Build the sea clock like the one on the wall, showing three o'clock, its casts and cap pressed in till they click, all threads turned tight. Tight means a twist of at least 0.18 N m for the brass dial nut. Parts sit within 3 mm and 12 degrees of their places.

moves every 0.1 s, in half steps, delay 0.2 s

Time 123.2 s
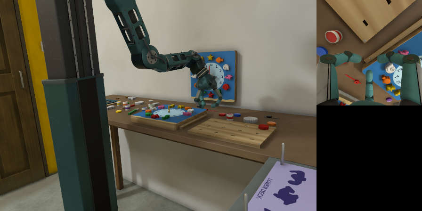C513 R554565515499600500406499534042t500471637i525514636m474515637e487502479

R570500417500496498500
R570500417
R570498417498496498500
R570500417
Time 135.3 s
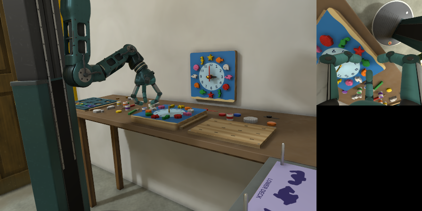C513 R478554508500600500405500531042t500471636i525515637m475515637e423513463

B427496560
R500500500 B427496560
B428496559
B430496557
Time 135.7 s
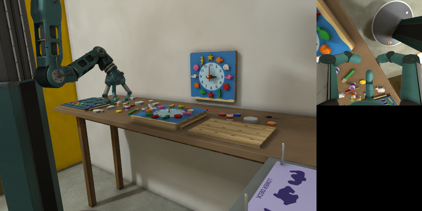C513 R441554521500600500401500514042t500471636i525515637m475515637e396513467

B434496554
B439497550
B445497545
R504500497 B451498540
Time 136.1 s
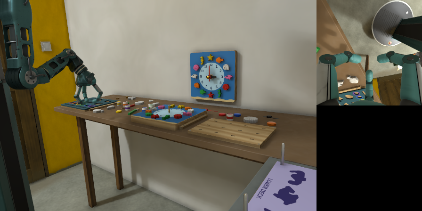C513 R404554528500600500400500497042t500471636i525515637m475515637e368513468

B458498534
B466498527
B475499520
B484499511
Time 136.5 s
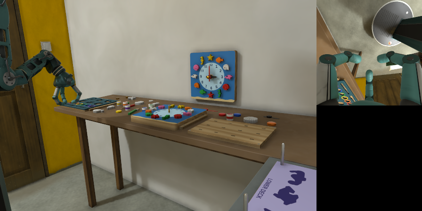C513 R378554529500600500401500486042t500471636i525515637m475515637e349513464

R506502501 B493499505
B502499508
B512499516
B521500529
